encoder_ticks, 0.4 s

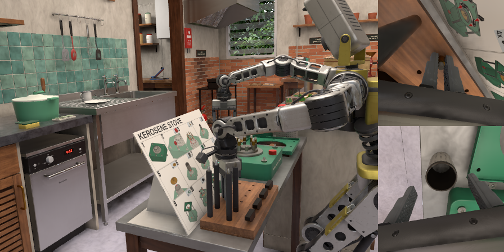R joints 107 13 -125 56 -58 76 106, 576 -129 895, -1 0 -100, -95 -30 1, 83. L joints 79 87 -93 104 86 -76 -119, 358 450 801, 0 0 -100, 67 -74 0, 11. Torso joints 333. Base. Camera 35 1324 1207, 44 -87 -20, -90 -44 -4
3268,2193,631,2683,1387,2917,3259,83,2945,3034,989,3235,3024,1179,689,11,333,0,0,2048

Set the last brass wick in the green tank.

3267,2193,631,2683,1387,2917,3258,83,2970,3034,1024,3271,3035,1119,716,0,333,0,0,2048
